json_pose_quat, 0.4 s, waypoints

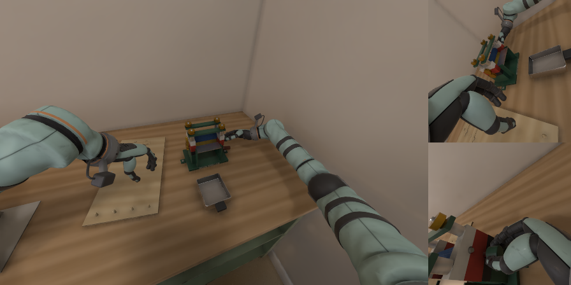R 657 -214 82, -20 97 -16, 88 10 -47, 15, tips 13 25 104, 21 51 105, 5 54 105. L 459 85 162, 0 0 -100, -76 65 0, 30, tips 12 -18 105, 20 -61 105, 5 -61 105. Base. Camera 175 -23 475, 75 -22 -63, -24 -97 4
{"right": {"position": [0.657, -0.214, 0.082], "rotation": [0.588, -0.610, -0.453, -0.277], "gripper": 0.015, "thumb": [0.013, 0.025, 0.104], "index": [0.021, 0.051, 0.105], "middle": [0.005, 0.054, 0.105]}, "left": {"position": [0.459, 0.085, 0.162], "rotation": [0.000, 0.421, -0.907, 0.001], "gripper": 0.030, "thumb": [0.012, -0.018, 0.105], "index": [0.020, -0.061, 0.105], "middle": [0.005, -0.061, 0.105]}, "base": [0.000, 0.000, 0.000]}

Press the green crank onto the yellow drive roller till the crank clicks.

{"right": {"position": [0.656, -0.211, 0.081], "gripper": 0.000, "thumb": [0.014, 0.042, 0.098], "index": [0.019, 0.040, 0.102], "middle": [0.005, 0.046, 0.102]}, "left": {"position": [0.460, 0.085, 0.162], "thumb": [0.012, -0.019, 0.105], "middle": [0.005, -0.060, 0.105]}}
